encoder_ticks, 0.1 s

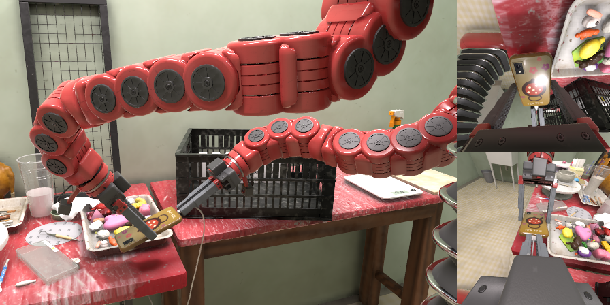R joints -8 8 -27 16 7 -25 -72, 412 395 120, -10 85 -52, 99 13 1, 9. L joints 99 28 -24 -3 23 -33 -135, 401 486 95, 8 -60 -79, 99 12 1, 72. Torso joints 659. Camera -387 586 484, 90 -34 -27, -35 -94 1
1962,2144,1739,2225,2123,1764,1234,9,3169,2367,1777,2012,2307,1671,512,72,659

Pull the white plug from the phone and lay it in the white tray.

1960,2142,1739,2228,2121,1761,1232,0,3167,2367,1779,2013,2307,1669,512,62,659
